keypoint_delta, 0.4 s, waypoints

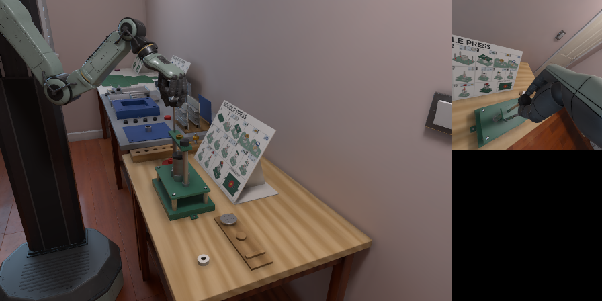R -174 294 1065, 2 100 -2, 93 -3 -37, 12, tips 20 35 149, 20 80 150, 8 54 76, -14 51 67. Base. Camera 1397, 1 40 91, 100 -3 0

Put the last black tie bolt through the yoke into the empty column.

R500568500512501495489501505t501513497i502487497m500500500r500499500 B500500500
